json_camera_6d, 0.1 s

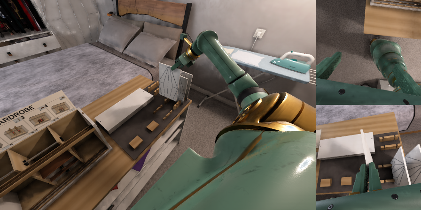R 88 -207 667, -53 26 80, 56 -60 57, 5. L -401 328 170, 0 69 72, 73 -49 47, 110. Base. Head -43 46. Camera 1482, 0 -69 -72
{"right": {"position": [0.088, -0.207, 0.667], "rotation": [-0.634, -0.754, -0.172, 0.562, -0.601, 0.568], "gripper": 0.005}, "left": {"position": [-0.401, 0.328, 0.170], "rotation": [-0.680, -0.530, 0.506, 0.733, -0.492, 0.470], "gripper": 0.110}, "base": [0.000, 0.000, 0.000], "head": [-0.749, 0.806]}

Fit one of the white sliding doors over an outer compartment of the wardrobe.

{"right": {"position": [0.049, -0.199, 0.623], "rotation": [-0.675, -0.705, -0.219, 0.472, -0.640, 0.606], "gripper": 0.000}, "left": {"position": [-0.402, 0.328, 0.170], "rotation": [-0.680, -0.530, 0.506, 0.733, -0.492, 0.469], "gripper": 0.110}, "base": [0.000, 0.000, 0.000], "head": [-0.747, 0.807]}
